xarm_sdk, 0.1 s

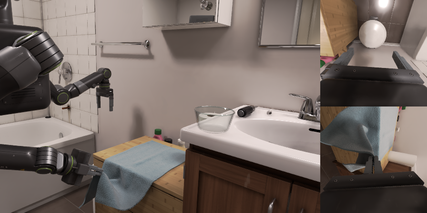R 232 -260 59, 87 -6 -49, 50 7 86, 4. L 640 235 156, 0 0 -100, 0 100 0, 110. Camera -243 -932 479, 75 62 -21, 64 -77 3
right.set_servo_cartesian([232.1, -259.8, 59.5, 119.7, 5.3, 88.9])
right.set_gripper_position(27)
left.set_servo_cartesian([640.1, 235.1, 156.2, 180.0, -0.1, -180.0])
left.set_gripper_position(850)

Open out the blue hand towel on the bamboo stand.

right.set_servo_cartesian([252.0, -259.8, 74.1, 122.7, 5.3, 88.7])
right.set_gripper_position(46)
left.set_servo_cartesian([640.2, 235.0, 156.2, 179.9, -0.1, -180.0])
